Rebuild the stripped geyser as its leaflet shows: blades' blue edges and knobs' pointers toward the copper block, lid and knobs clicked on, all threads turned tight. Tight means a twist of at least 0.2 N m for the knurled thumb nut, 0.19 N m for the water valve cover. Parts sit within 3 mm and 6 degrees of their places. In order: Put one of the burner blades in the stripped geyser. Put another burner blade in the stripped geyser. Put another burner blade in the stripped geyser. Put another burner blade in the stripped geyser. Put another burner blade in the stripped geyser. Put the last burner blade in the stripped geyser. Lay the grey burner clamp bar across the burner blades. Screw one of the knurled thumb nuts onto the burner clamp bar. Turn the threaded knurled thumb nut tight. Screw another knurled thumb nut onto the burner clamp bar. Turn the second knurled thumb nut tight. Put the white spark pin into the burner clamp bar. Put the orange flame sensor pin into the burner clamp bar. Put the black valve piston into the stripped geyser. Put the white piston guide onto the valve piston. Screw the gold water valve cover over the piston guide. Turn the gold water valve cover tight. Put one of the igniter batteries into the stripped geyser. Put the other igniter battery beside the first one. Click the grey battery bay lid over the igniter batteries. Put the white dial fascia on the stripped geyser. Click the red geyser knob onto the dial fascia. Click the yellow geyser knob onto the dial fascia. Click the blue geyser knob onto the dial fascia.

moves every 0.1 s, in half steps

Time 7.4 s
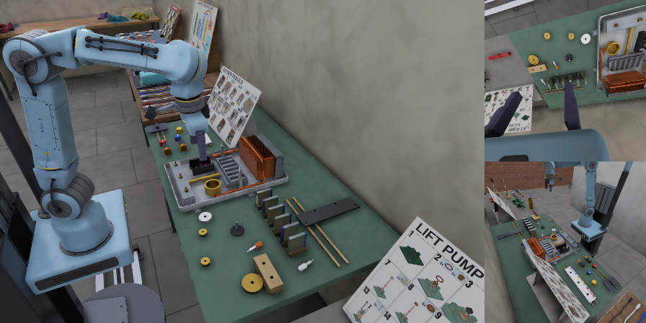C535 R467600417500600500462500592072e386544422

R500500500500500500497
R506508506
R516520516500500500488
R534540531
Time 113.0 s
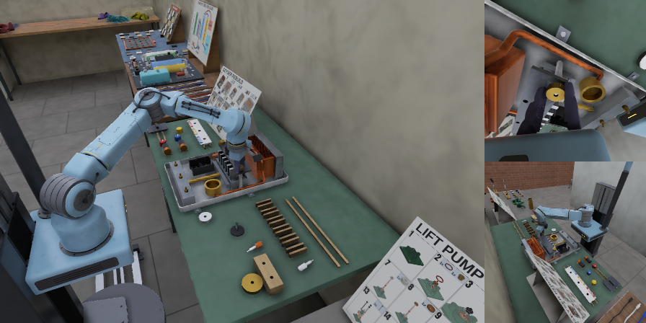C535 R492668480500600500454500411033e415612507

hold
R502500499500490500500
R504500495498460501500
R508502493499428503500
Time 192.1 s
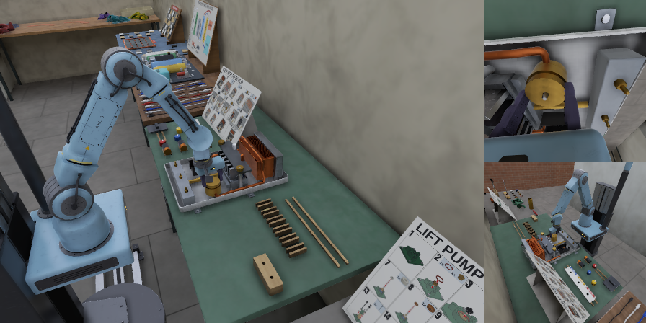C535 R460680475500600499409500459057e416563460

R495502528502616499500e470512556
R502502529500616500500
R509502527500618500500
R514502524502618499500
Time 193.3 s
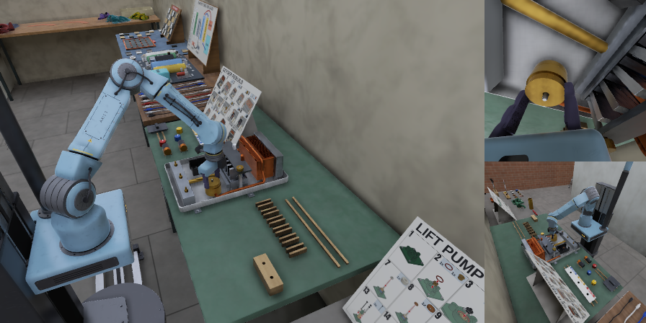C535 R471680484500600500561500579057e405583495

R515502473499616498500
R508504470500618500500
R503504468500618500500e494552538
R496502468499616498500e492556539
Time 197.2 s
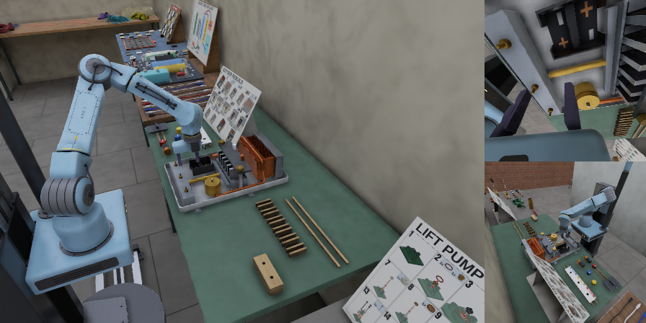C535 R450669499501600500591499541056e378580501

R475494542500414500500e496466472
R480494534500430500500e499474478
R484496525500448500497e500484484
R491498512500472500500
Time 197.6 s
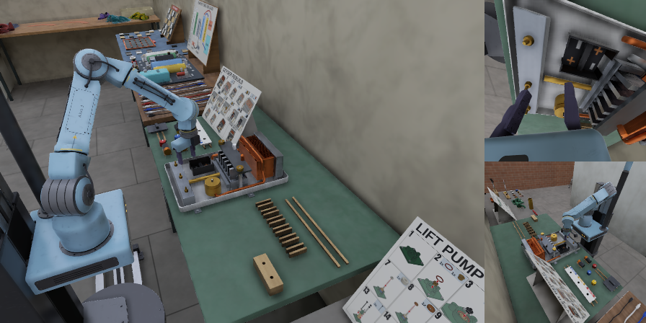C535 R446668506501600500562499579054e377574496

R498500504
hold
hold
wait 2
B500503500
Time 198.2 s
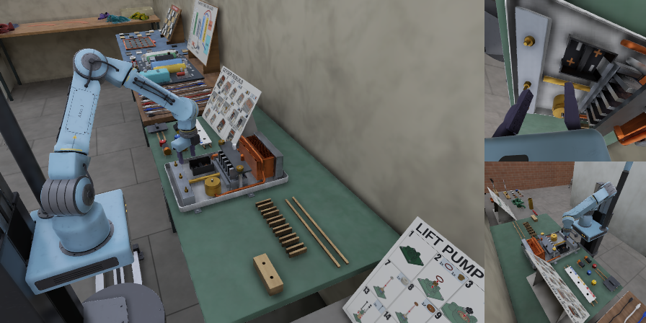C535 R446668506501600500561499579053e377574495

B500513500
B500527500
B500536500
B500534500
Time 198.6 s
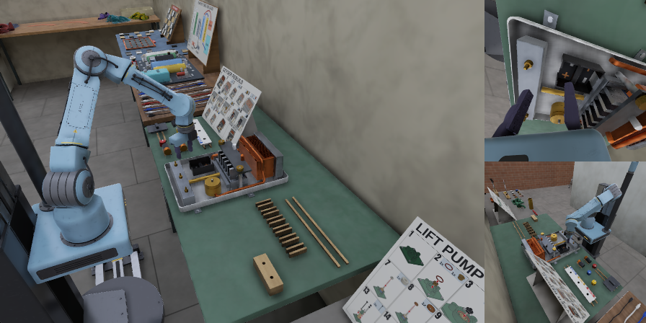C535 R441668517501600500561499579053e373574504

B500521500
hold
hold
hold
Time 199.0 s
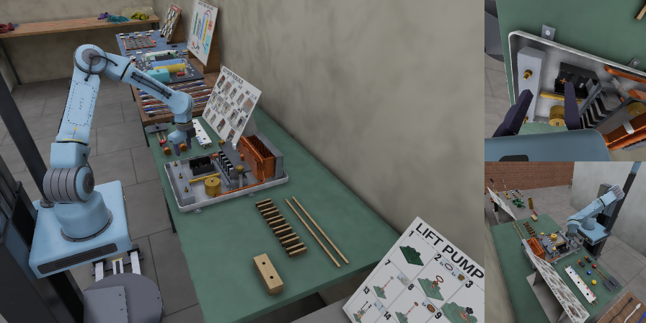C535 R440668520501600500561499579053e371574509

hold
hold
hold
R495502507500484500500
R491502517500466500500
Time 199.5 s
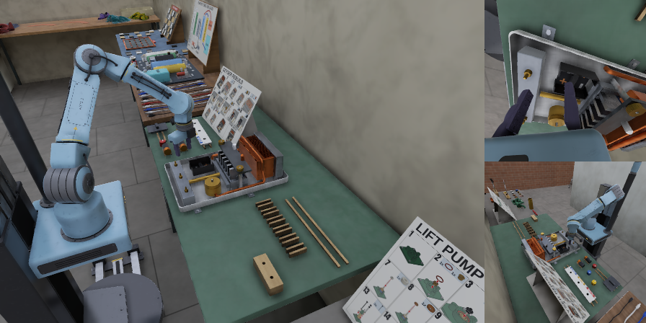C535 R439668521501600500557499582053e371573509

R485504527500444500500
R480506537499426498497
R477506541499416498500
R475506542500414500496e507492489
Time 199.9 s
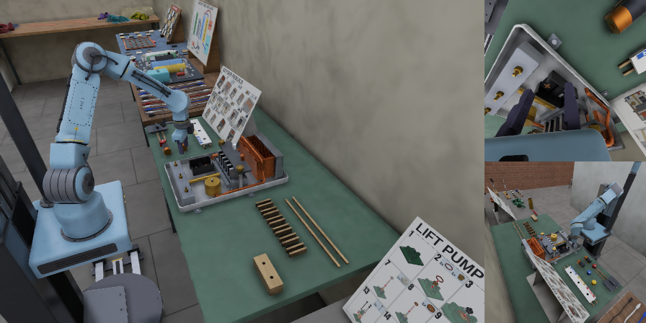C535 R435670528501600500508500600050e373570506

R477506541500414500500
R475506542499414498500
R477506541499414498500
R475506542500416500497
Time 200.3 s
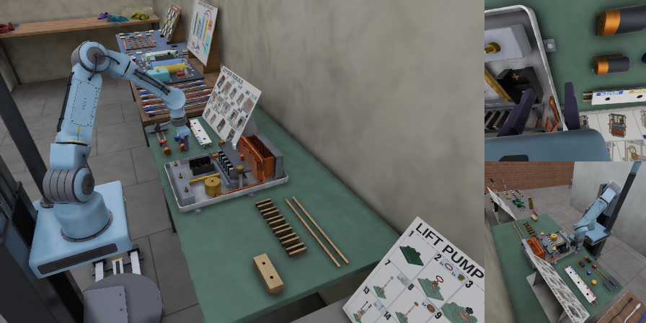C535 R430671537501600500446500584049e375569504

R477506541500414500500
R477506541500414500500e511502503
R477506541499414498500
R475506542499414498497
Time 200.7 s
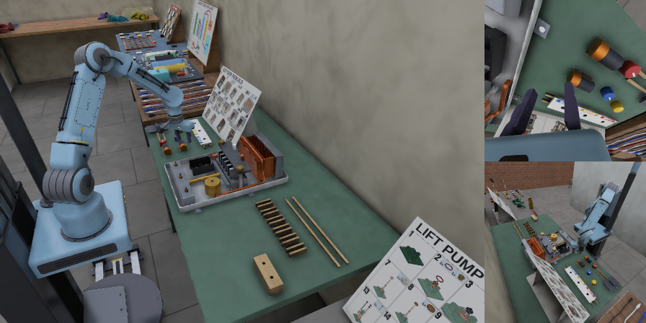C535 R425672546501600500405501532046e378569504

R478506538500418500500
R478506538500422500500
R481506531500434500500
R485508522500450500500
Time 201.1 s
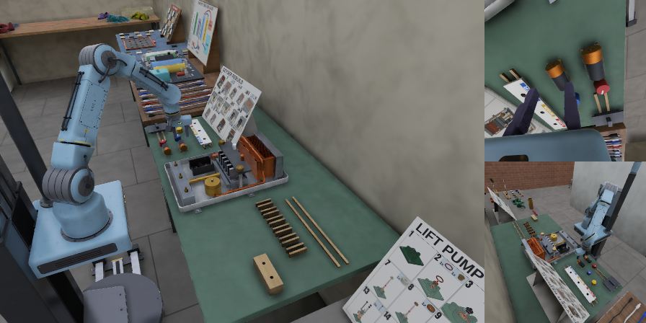C535 R421674554501600500403501475043e382571504

R494512513500472500500
R499518505500488500500
R501514502
R500506500
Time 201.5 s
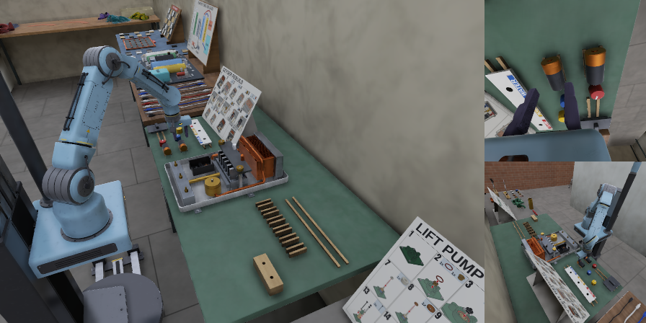C535 R420677556501600500408501462043e384573506

hold
hold
hold
R500512500
R500526500
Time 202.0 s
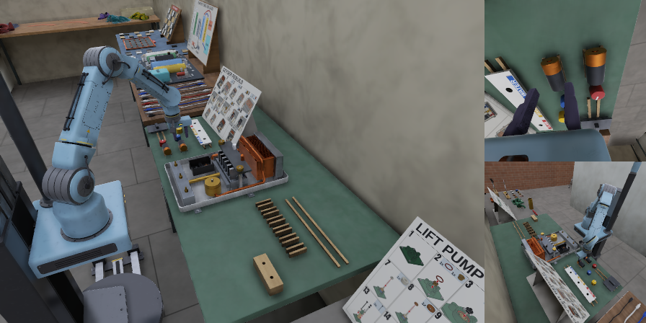C535 R420678556501600500407501462043e384573506

R501538502498500501500
R503542501e504526523
R503538501
R501530502500502500460
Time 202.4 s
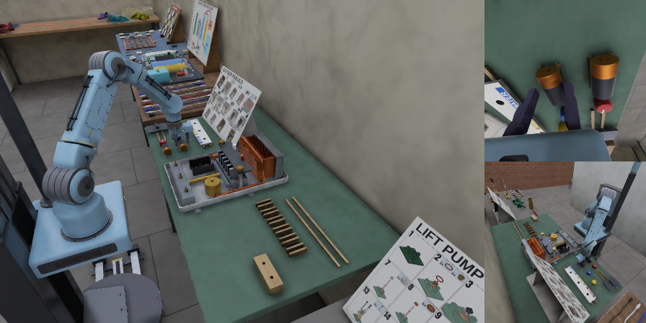C535 R420686556500600499407500462043e385578510

R504516502500502500460
R504504502500500500460
hold
hold
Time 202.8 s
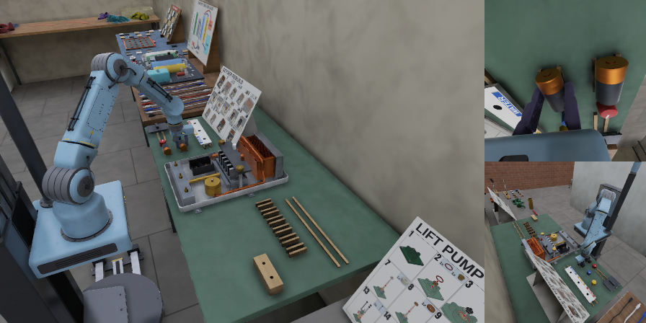C535 R421688557501600499407500463032e386579511

R500500500
hold
hold
R502486496500508500500
R508472491500520500500
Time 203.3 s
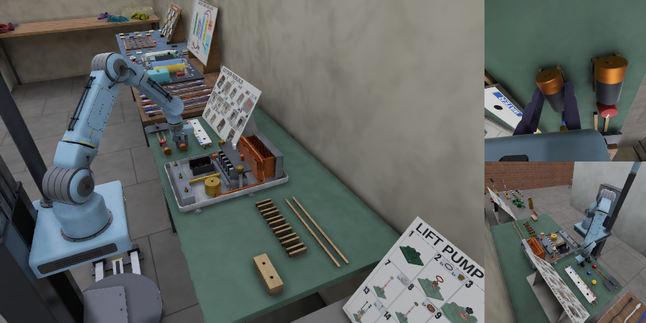C535 R421688556500600499407500463032e386579511

R521470481500546500500
R532478471500570500500
R538478465500582500500
R539478464500586500500
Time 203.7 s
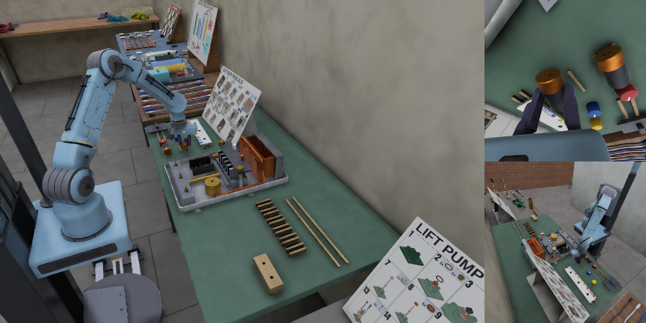C535 R427681550500600500401500511032e384576508

R540480466500586500500e487498501
R538482467500584500500
R538482465500584500500
R539484464500584500500
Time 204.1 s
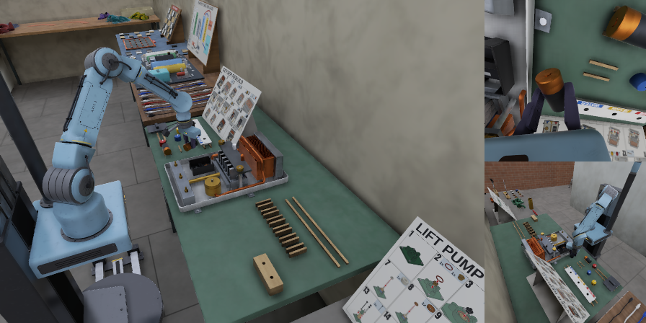C535 R436677543500600500428500570032e382575508

R538486465500582500500
R538488465498584501500e495512515
R538490465498584501500e494516517
R538492467500584500500e498518517
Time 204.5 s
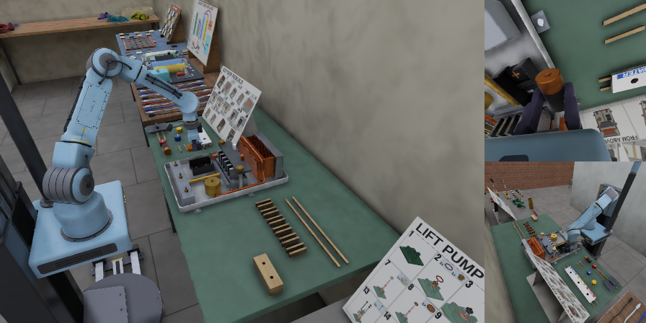C535 R444675535500600500485500599032e381577511

R539494464500584500500
R538496465500584500500
R538498465500584500500
R538498465500582500500
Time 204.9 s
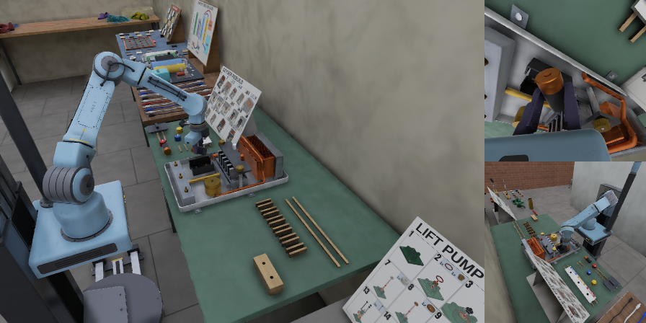C535 R452674527500600500548500588032e383582514

R536498466500580500500e510532522
R534500467498576501500
R528502472498562501500
R523502480500546500500
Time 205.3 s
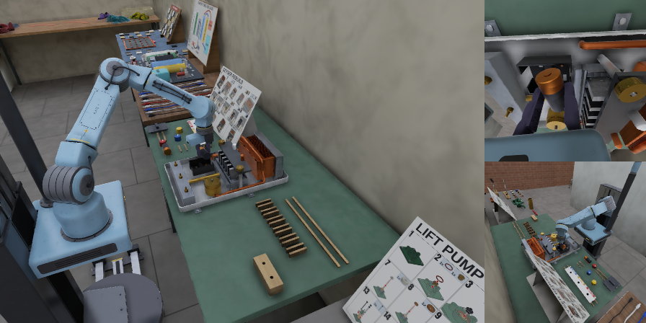C535 R459674520499600499587501549032e385588519

R512508489500528500500
R504516495
R500514500500502500500
R500504500
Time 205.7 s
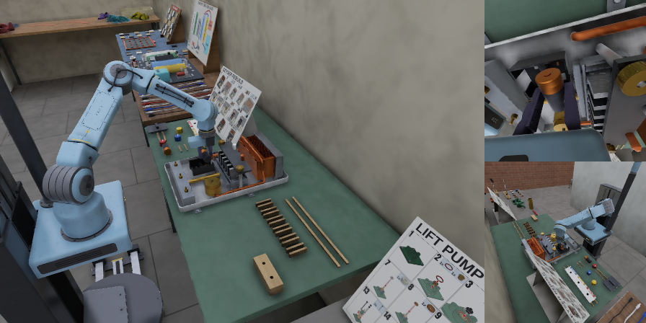C535 R461676519499600499593501538032e387591520

R500500500
hold
R500500500
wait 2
R502506499500502500500
R503516501
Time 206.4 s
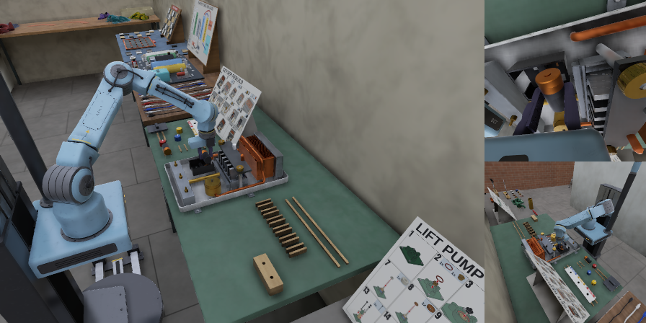C535 R461677519500600499593501537032e387592520

R503524501500502500500
R500526500
R500528500
R500528500
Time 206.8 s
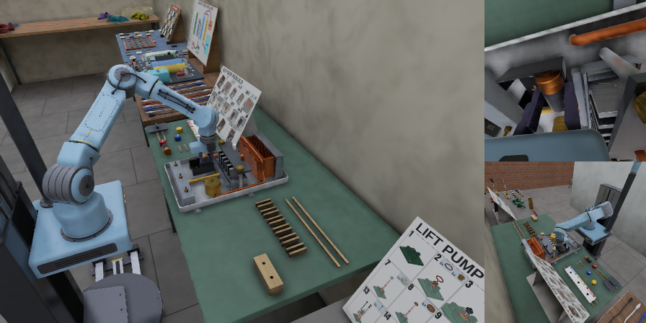C535 R462684519500600499593500537032e389595522

R500526500
R500518500
R500508500
hold
R500502500
hold
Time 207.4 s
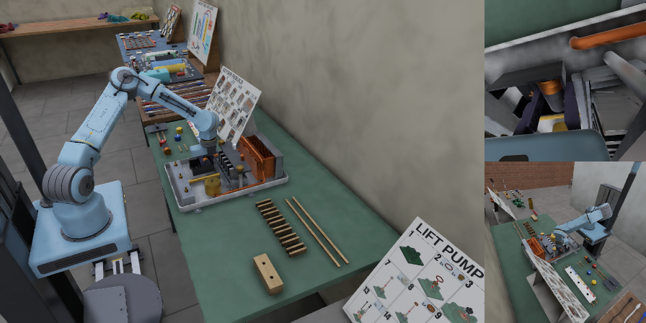C535 R462687519499600499593501537032e390597523

R500502500500500500510
R500502500502500499505
R501498502
R500482500e491496500
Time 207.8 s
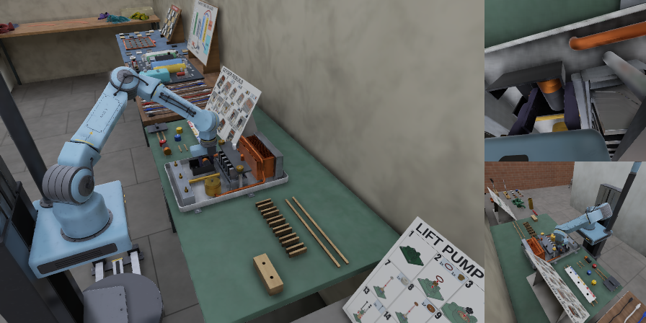C535 R462686519500600500593500537037e390597523

R494460506e482484497
R465444524
R433440548
R408454564
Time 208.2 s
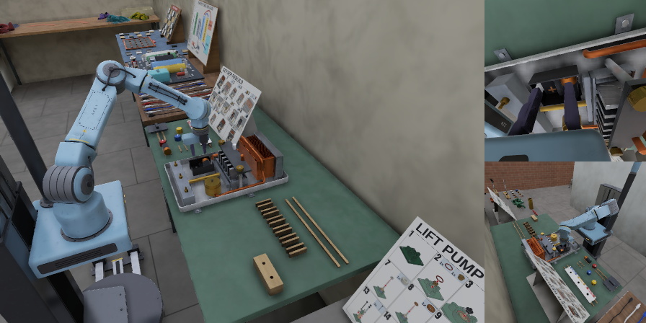C535 R452675526500600500593500537037e380591522

R397472570497500499503
R390486574
R389494575500498500500e398506503
R395504571e408516504
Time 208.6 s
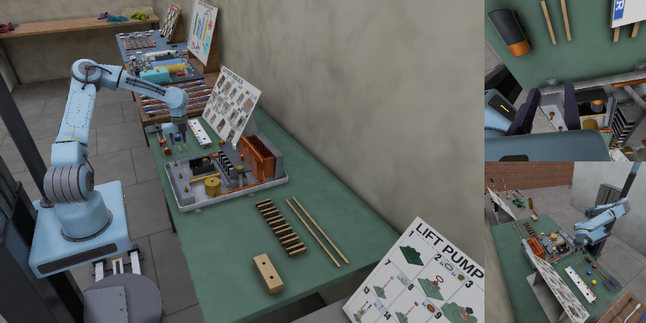C535 R428672542500600500593500537040e357590522

R407512562
R425512550
R446512535500498500500
R471516521
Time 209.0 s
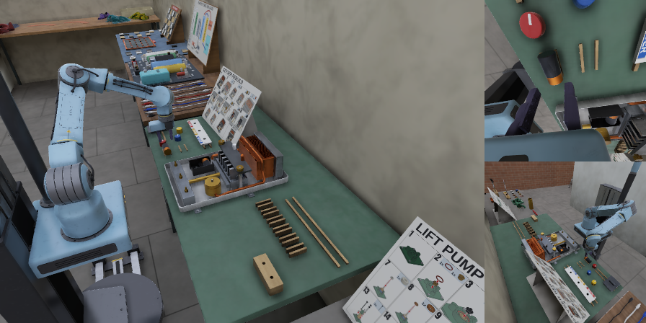C535 R413675552501600499593500538040e344593523

R489518509
R498512501
R498506501
hold
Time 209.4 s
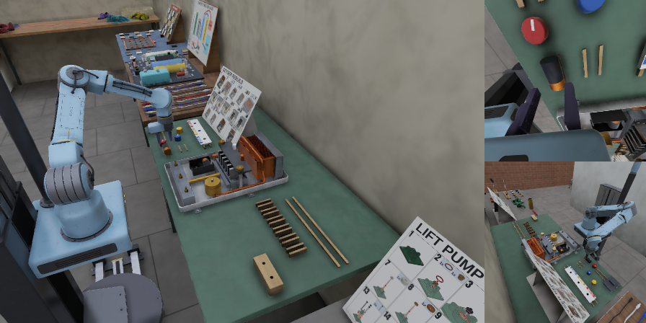C535 R413677553500600500593500538040e343595523

hold
hold
R500512500
R500526500
R500536500
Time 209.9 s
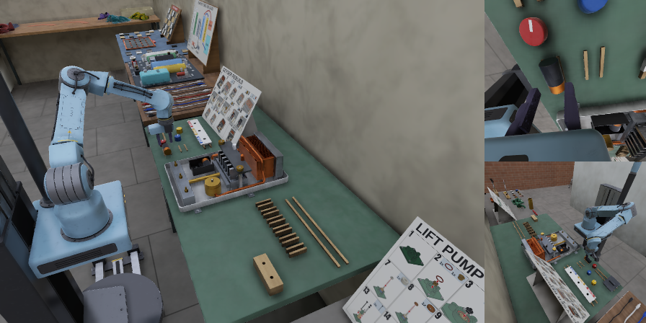C535 R412680553500600499592500538040e343596524

R497540499
R497538499
R497528499501502502460
R498514497
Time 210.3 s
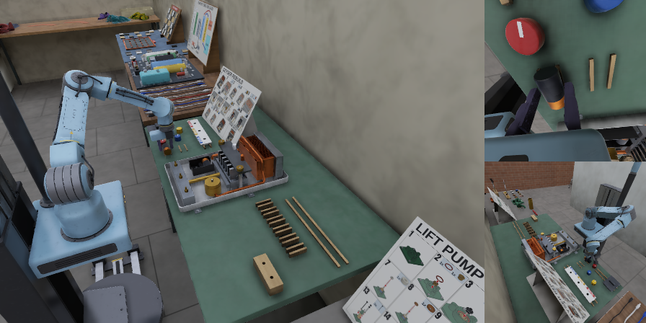C535 R412687553500600500593500537039e343601527

R496504498500500500500
hold
hold
hold
